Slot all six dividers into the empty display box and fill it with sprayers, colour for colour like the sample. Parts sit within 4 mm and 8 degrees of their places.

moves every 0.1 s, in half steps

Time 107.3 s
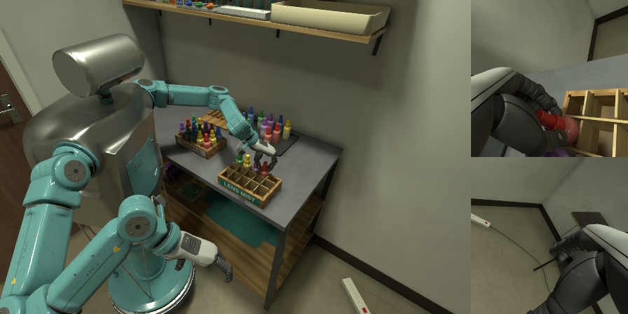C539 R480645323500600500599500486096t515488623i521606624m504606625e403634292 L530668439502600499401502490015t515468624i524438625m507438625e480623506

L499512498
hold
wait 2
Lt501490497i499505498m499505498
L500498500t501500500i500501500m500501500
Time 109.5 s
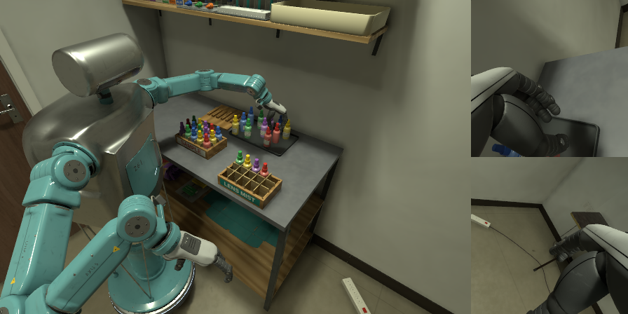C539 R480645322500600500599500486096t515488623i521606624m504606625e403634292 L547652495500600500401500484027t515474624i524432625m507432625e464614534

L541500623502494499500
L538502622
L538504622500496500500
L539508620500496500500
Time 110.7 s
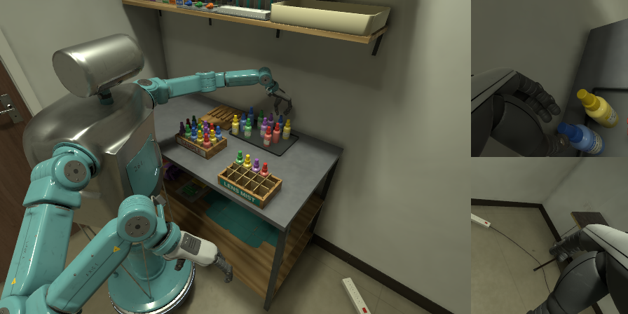C539 R480645322500600500599500486096t515488623i521606624m504606625e403634292 L561659540500600500402500480027t515474624i524432625m507432625e465615532

L499530498501500502500
L501556497
L502558499
L500542500e501510497
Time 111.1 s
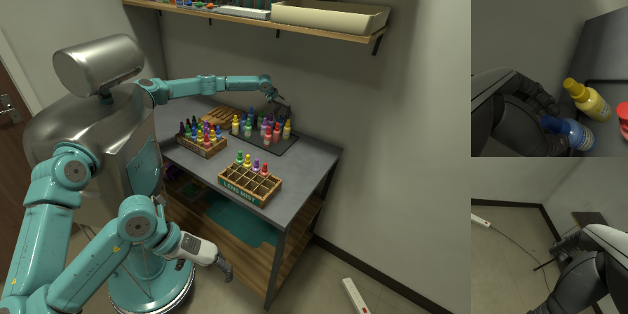C539 R480645323500600500599500486096t515488623i521606624m504606625e403635292 L562669540499600500402500480027t515474624i524432625m507432625e466619531

L498522501
hold
L500502500
hold
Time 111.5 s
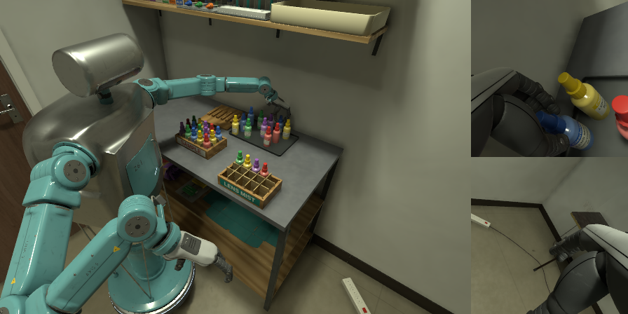C539 R480645322500600500599500486096t515488623i521606624m504606625e403634292 L561670540500600500402500480027t515474624i524432625m507432625e466619531

hold
Lt500496500i500505500m500505500
L500502500
Li500505500m500505500
Lt500497501i500505500m500505500
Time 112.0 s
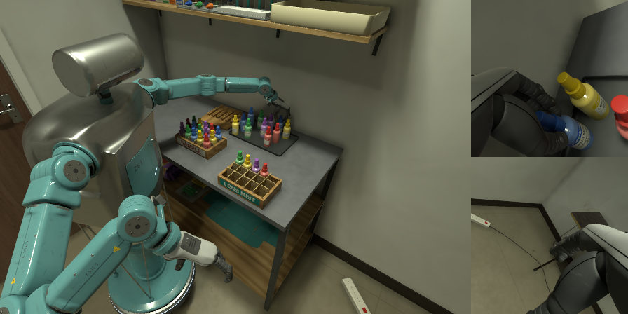C539 R480645322500600500599500486096t515488623i521606624m504606625e403634292 L561671540500600500402500480019t515471624i524437626m507437626e466619531

Lt500497499i500502499m500502499
Lt501488497i499505498m500505498
Lt502480493i498508497m499508496
L500496500t502480493i498510497m499509496
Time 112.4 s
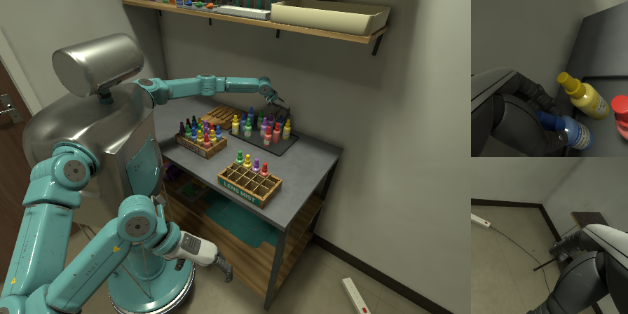C539 R480645323500600500599500486096t515488623i521606624m504606625e403634292 L561671540500600500402500480016t515469624i524438625m506438625e466619531

L500476500t502479493i498511497m499511496
L500448500
L497412492
L495388480m500510495
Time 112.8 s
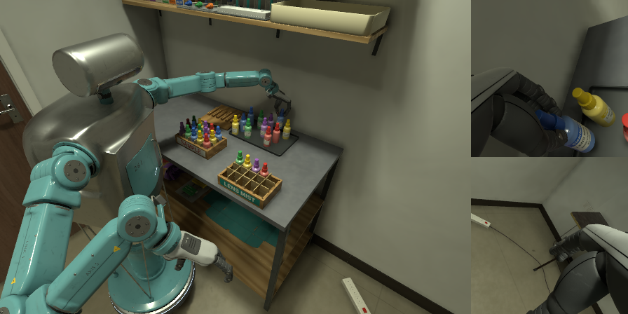C539 R480645323500600500599500486096t515488623i521606624m504606625e403634292 L561657539500600500402500480015t515468624i523438626m506438626e465615532

L491384456
L485398430500502500500t501481493
L477426402e496474505
L472454383500504500500e498484501
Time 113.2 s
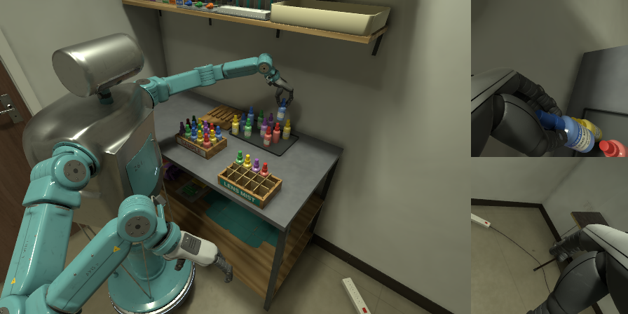C539 R480645323500600500599500486096t515488623i521606624m504606625e403634292 L557639522500600501402500481015t515469624i523438626m506438625e465608533

L470478372e507492493
L472492367498506501500e514498484
L472500367498506501500
L470500368498506501500
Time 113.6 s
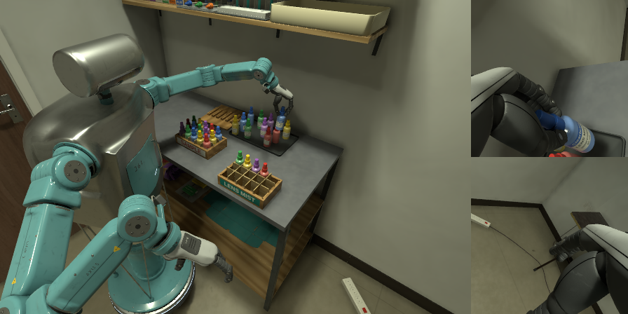C539 R480645323500600500599500486096t515488623i521606624m504606625e403634292 L552637494500600500401500484015t515469624i523438626m506438625e467608531

L468500369500506500500
L470500368499506498500
L472500367499506498500e536494445
L470500368498506501500e539492434
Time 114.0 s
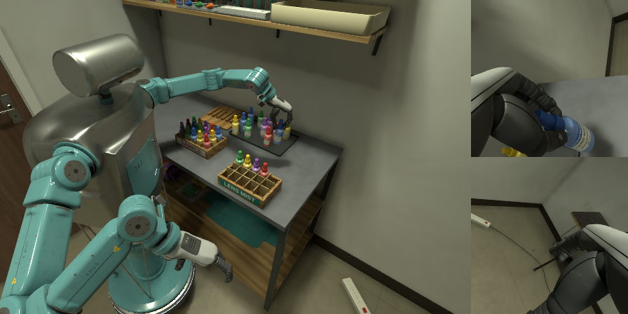C539 R480645323500600500599500486096t515488623i521606624m504606625e403634292 L545637467501600500401501489015t515469624i523438626m506438625e475608521

L470500368e538492425
L469500371498504501500e535494420
L473502380500504500500
L476502397500504500500
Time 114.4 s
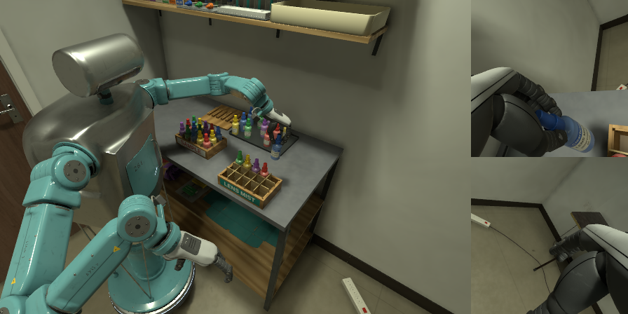C539 R480645322500600500599500486096t515488623i521606624m504606625e403634292 L540637440501600500400501491015t515469624i523438626m506438625e482606504

L484504428
L491504459
L496504482
hold
